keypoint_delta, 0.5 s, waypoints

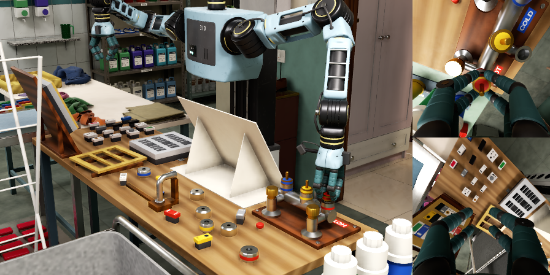R -400 329 2069, 0 100 0, 97 0 -26, 27, tips 19 -22 131, 19 22 131, -19 22 131, -19 -22 131. L 317 570 1279, 0 100 0, 51 0 86, 6, tips 19 12 130, 19 -11 131, -19 -10 130, -19 12 130. Base. Camera 684, 0 31 95, 100 1 0

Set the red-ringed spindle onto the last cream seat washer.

R500500500500500500500500500t500500500i500500500m500500500r500500500 L500505499496499496503499506t500494498i500511495m500510496r500489496 B500500500
